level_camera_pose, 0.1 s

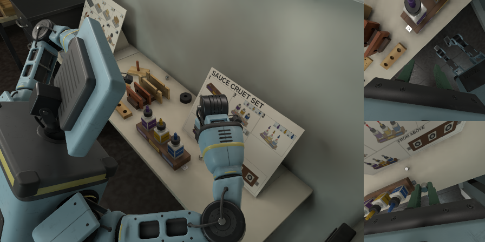R 94 736 545, 0 100 1, 47 1 -88, 18. L -261 725 752, 0 100 0, -31 0 -95, 50. Base. Camera 897, 1 73 68, 100 -1 0
R523684386500600501547501412018 L435681438500600500469500405050 B500500500

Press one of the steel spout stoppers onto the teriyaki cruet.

R513679394499600501553501415007
